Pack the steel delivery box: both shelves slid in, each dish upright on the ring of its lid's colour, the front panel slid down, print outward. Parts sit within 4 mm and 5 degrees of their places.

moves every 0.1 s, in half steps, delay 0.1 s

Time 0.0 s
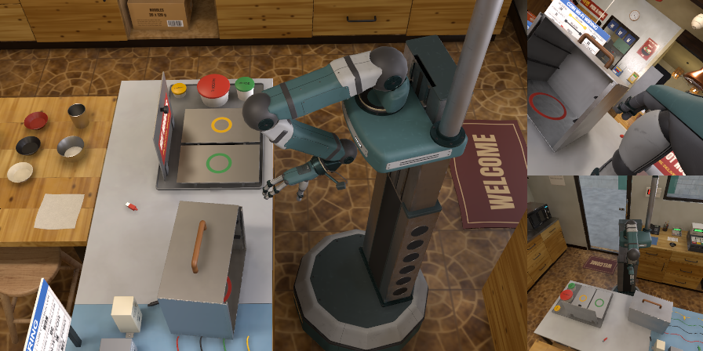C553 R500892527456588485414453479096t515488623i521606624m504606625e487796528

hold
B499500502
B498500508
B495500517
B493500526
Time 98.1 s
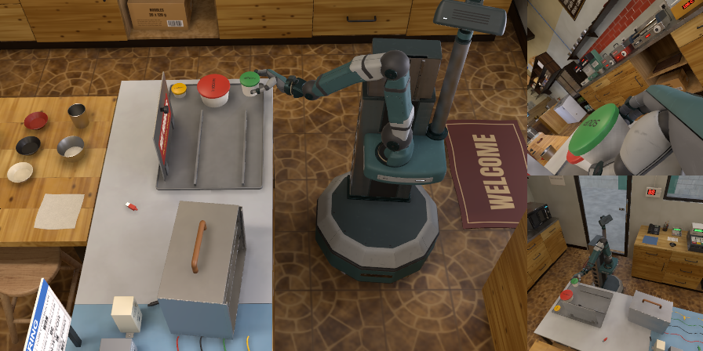C553 R473916671405516472471501596060t515508624i520583625m504583625e599857632

R522482397500480500500
R522482397500480500500
R522482397500478500500
R522482397500478500500
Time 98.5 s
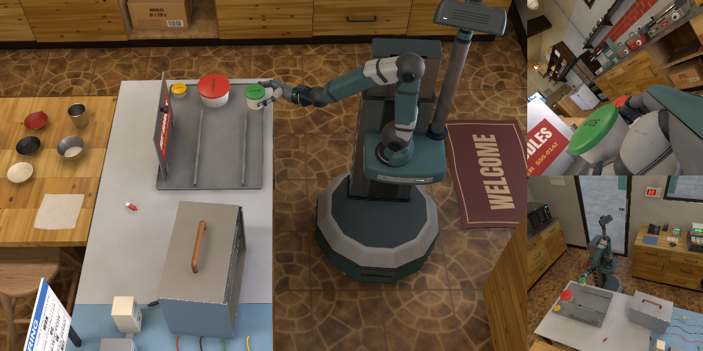C553 R479912649410516459458501591060t515508624i520583625m504582625e610857629

R520482398500478500500
R518484407500478500500
R515486424500482500500
R508494452
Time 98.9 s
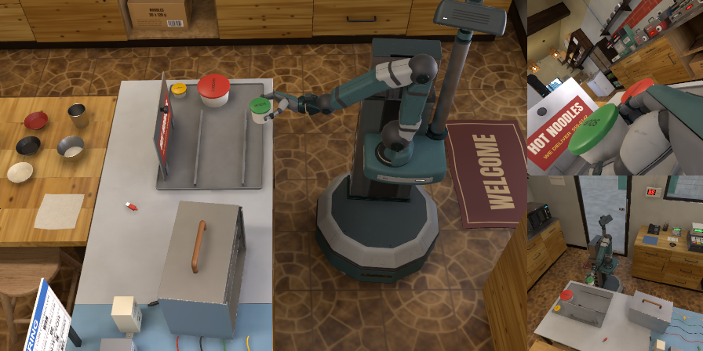C553 R483909630417516446446500584060t515508624i520583625m504582625e618858629

R503498479
R499500494500498500500
Rt501522498
R499498498
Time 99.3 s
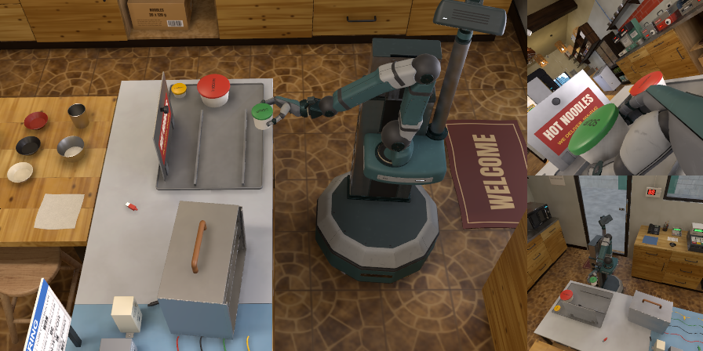C553 R484908626419516443443501582060t515508624i520583625m504582625e619858629

hold
B502500501
B508500503
B517500505
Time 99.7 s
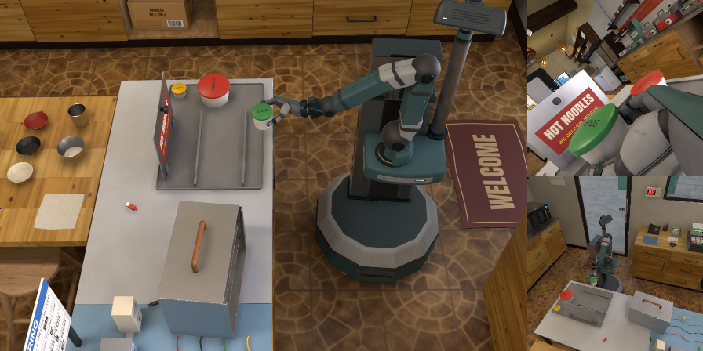C553 R484908625419516443443501582060t514508624i520583625m504583625e619858628

B527500508
B536500512
B544501515
B551501517
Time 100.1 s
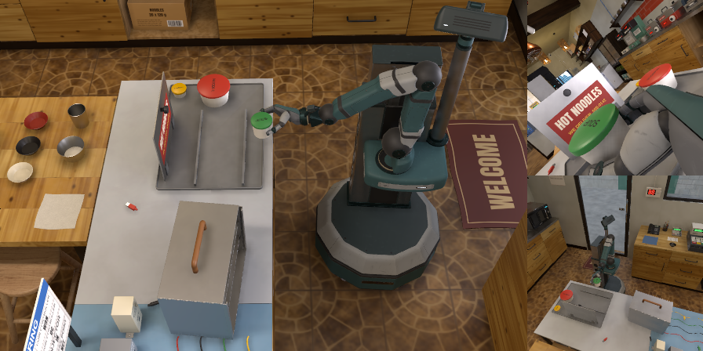C553 R484908609421516441441501581060t514508624i520583625m504583625e618858613

B557501517
B562501518
B566501519
B569501519
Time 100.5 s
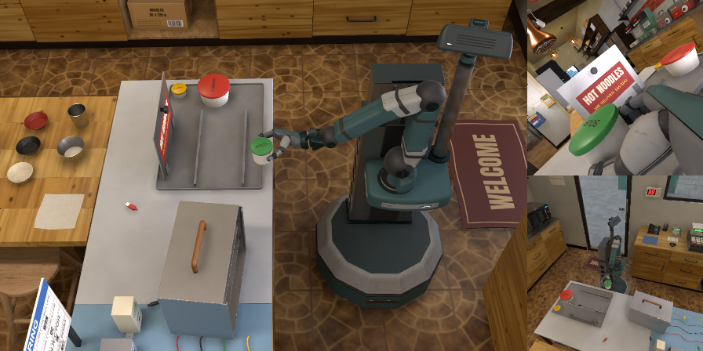C553 R484908578424516437436501577060t514508624i520583625m504583625e618858588

R501500497 B570502520
B570502521
B569501519
R501498502 B567501517
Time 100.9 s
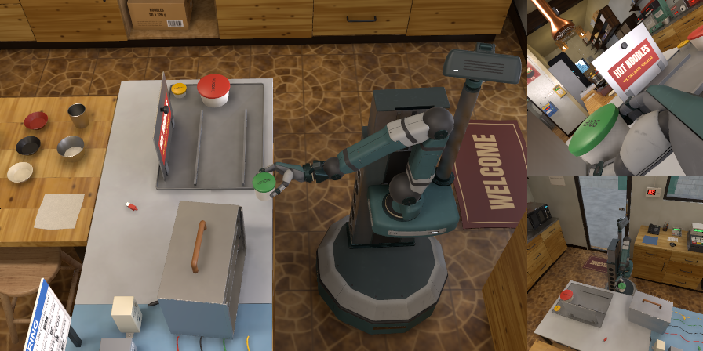C553 R486908540428516432432501573060t514508624i520583625m504583625e620858558

B564501518
B559501517
B552501515
B545501513
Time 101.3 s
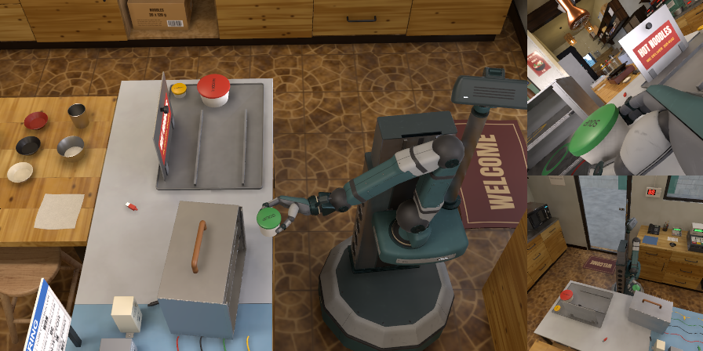C553 R491908507431516429428500570060t514508624i520583625m504583625e623858534

Rt503522498 B538501510
B529500507
B520500504
B511500503
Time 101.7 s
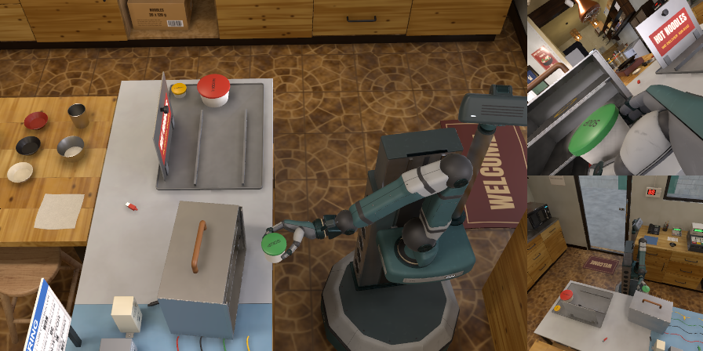C553 R494908489433516427426500568060t515508624i520583625m504583625e625858521

hold
hold
hold
hold
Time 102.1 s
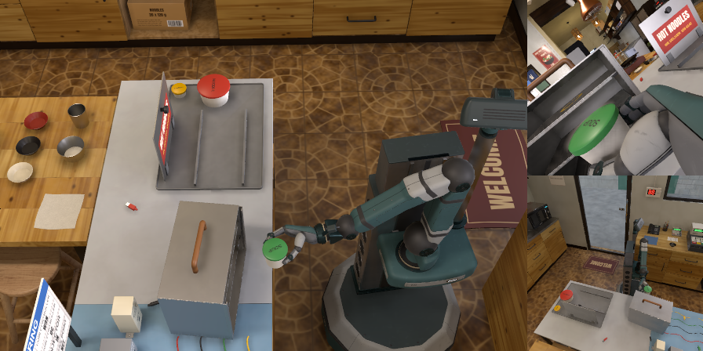C553 R494908487434516427426501567060t515508624i520583625m504583625e625858520

R474496483502498499500
R447494468505494496500
R424496456506494495500
R418492457505494497500
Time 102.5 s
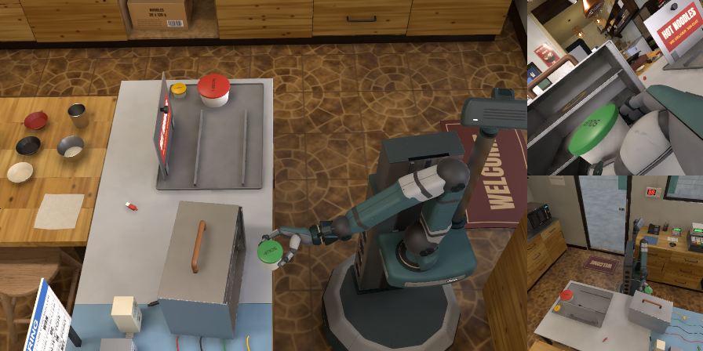C553 R486908482436519425424500565060t515508624i520583625m504583625e615857518

R420496472
R428498488500500500500
R435498498498502501500
R434500500498502501500
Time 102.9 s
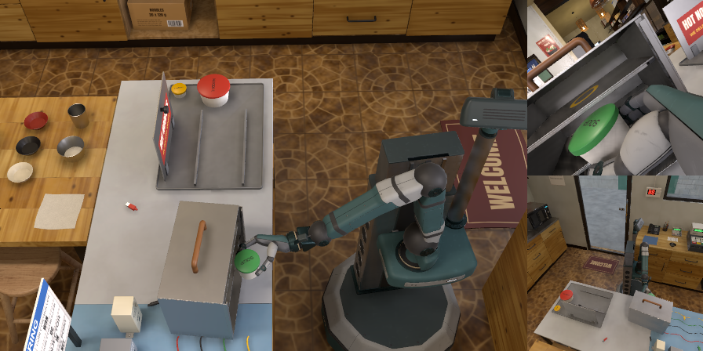C553 R470907477437521425423500564060t515508624i520583625m504583625e600858515

R434500500497502504500
R434502500497502504500
R435502502497502504500
R437500503497502504500
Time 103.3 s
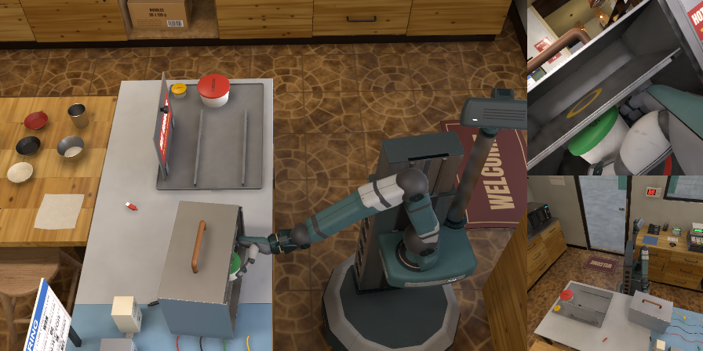C553 R456908476436519426424500565060t515508624i520583625m504583625e587861512

R442500503496502502500
R448502503496502502500
R461504503
R475506503499502503500
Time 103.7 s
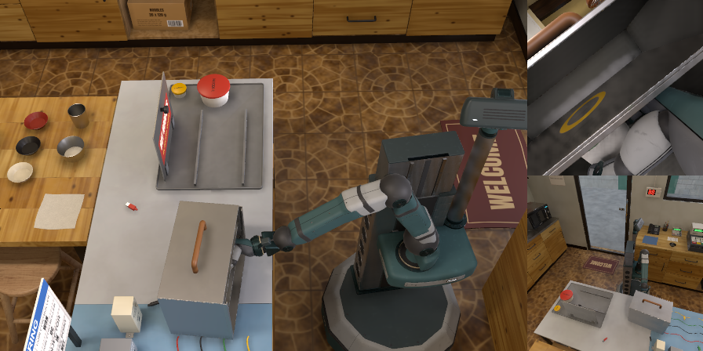C553 R444908476434516426425500566060t515508624i520583625m504583625e577865511

R488504503
hold
hold
Rt502517499i500489499m501495500
R500500500t500506500i500496500m500498500
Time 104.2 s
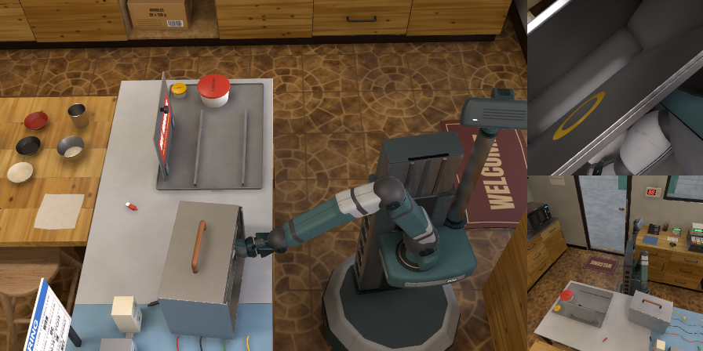C553 R441909476434515426426500567063t515506624i520584625m504584625e576866511

Rt500499500i500501500m500501500
Rt500497500i500503500m500503500
Rt500495500i500505500m500505500
Rt500484500i500518500m500517500
Rt500487500i500514500m500515500
R500500500t500493499
Rt500501500
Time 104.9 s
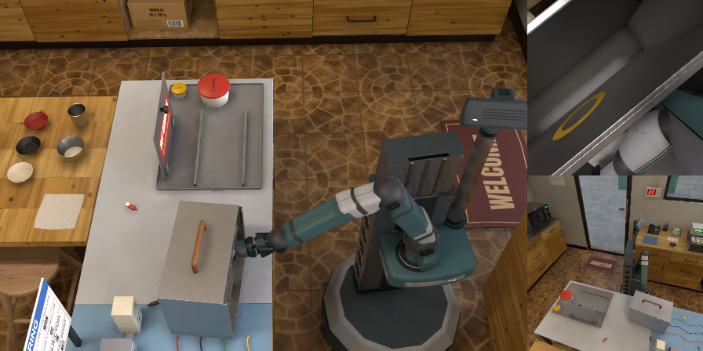C553 R441909476434515426426500567093t515492624i521600626m504599626e576866511

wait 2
Ri501500500
R503500501
R517498512
R534498521500502500500
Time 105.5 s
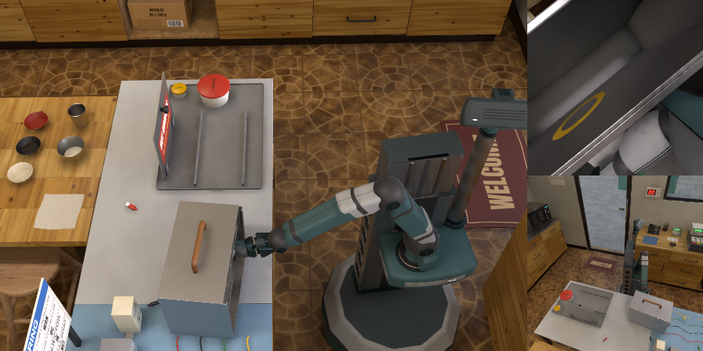C553 R442909477434515427426500567092t515493624i521600625m504600625e577865511

R549496519
R556500511
R568500499500498500500
R581498488500496500500
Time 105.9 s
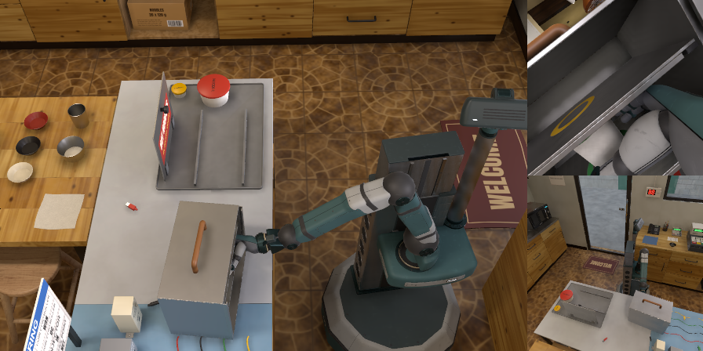C553 R453909480433515427426500568092t515494624i521600625m504600625e587861513

R592500479500492500500
R596506474500492500500
R591514477500492500500
R576520484502494499500
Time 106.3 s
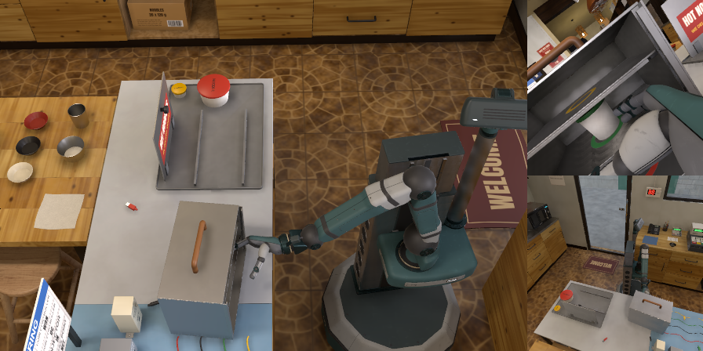C553 R472909477437515424423499564092t515494624i521600625m504600625e602858515

R545516487502496499500
R516506492
hold
hold
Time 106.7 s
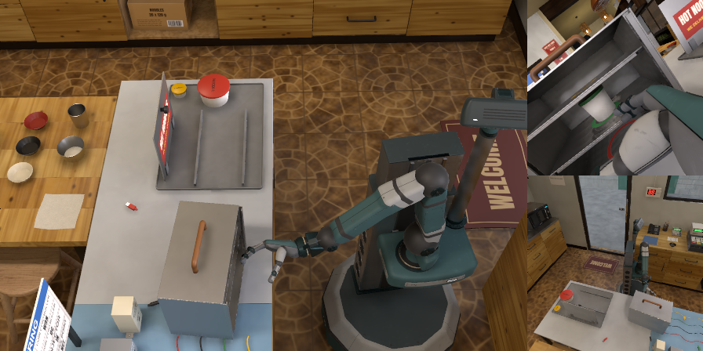C553 R480912475439516423422499562092t515494624i521600625m504600625e606857516

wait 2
R499500498
hold
R499500498
R501500497500500500500
hold
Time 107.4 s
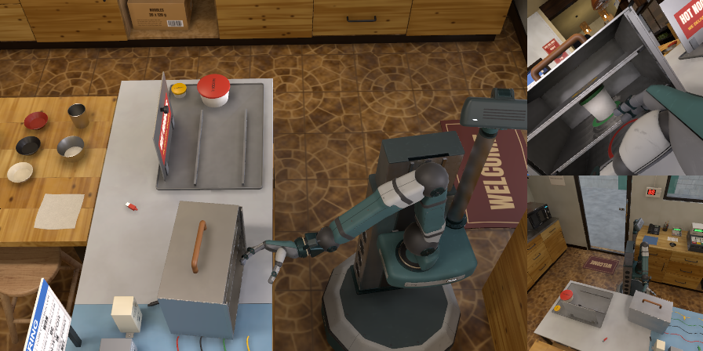C553 R480912474439516422421499562092t515494624i521600625m504600625e606857516

R500500500
R486498504
R463494511500504500500
R443492516500506500500
R432490519499506498500
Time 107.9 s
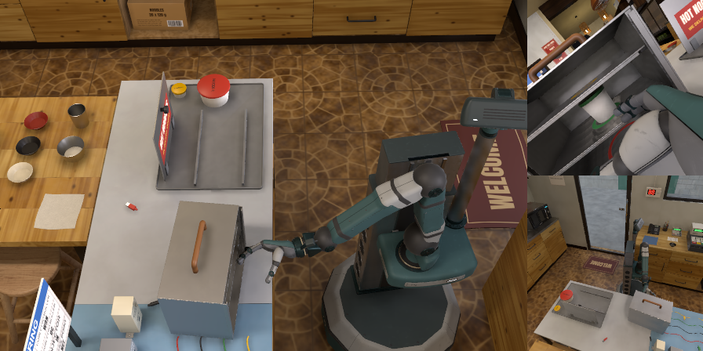C553 R475911476437516424423499563092t515494624i521600625m504600625e601858515

R429490518497506499500
R436496515498506501500
R447500510
R455500504
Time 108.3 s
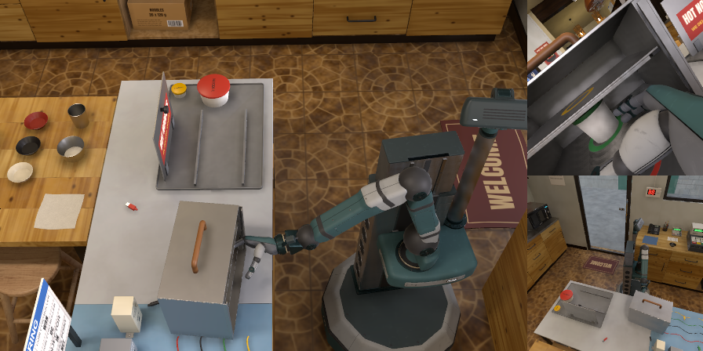C553 R461910479435515426425500566092t515494624i521600625m504600625e590860513

R467500500
R483502497
R495500494
R499498494
